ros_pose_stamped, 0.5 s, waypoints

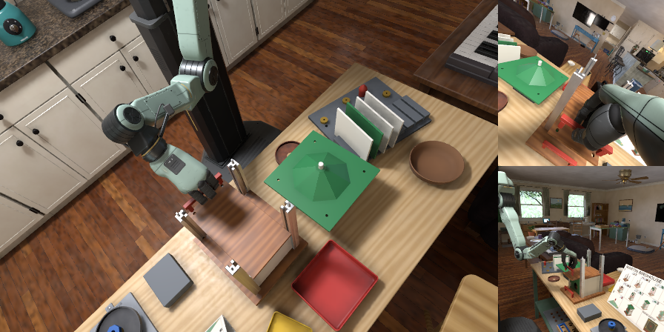R 364 -414 234, 3 10 -99, 100 -6 3, 7, tips 20 42 149, 28 69 150, 6 68 149, -16 67 146. Base. Camera 770 -559 915, -43 31 -85, 78 60 -18
pose: {position: {x: 0.3637, y: -0.4136, z: 0.2342}, orientation: {x: -0.725, y: -0.686, z: -0.048, w: 0.026}}
gripper: {position: 0.0072}
thumb: {thumb_x: 0.0204, thumb_y: 0.0424, thumb_z: 0.1488}
index: {index_x: 0.0277, index_y: 0.0691, index_z: 0.1499}
middle: {middle_x: 0.0057, middle_y: 0.0683, middle_z: 0.1495}
ring: {ring_x: -0.0159, ring_y: 0.0669, ring_z: 0.1455}
base: {forward: 0.0000, left: 0.0000, turn_left: 0.000}

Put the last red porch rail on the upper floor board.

pose: {position: {x: 0.3629, y: -0.4138, z: 0.2194}, orientation: {x: -0.722, y: -0.689, z: -0.052, w: 0.022}}
gripper: {position: 0.0000}
thumb: {thumb_x: 0.0195, thumb_y: 0.0543, thumb_z: 0.1450}
index: {index_x: 0.0273, index_y: 0.0636, index_z: 0.1477}
middle: {middle_x: 0.0051, middle_y: 0.0649, middle_z: 0.1478}
ring: {ring_x: -0.0158, ring_y: 0.0660, ring_z: 0.1453}
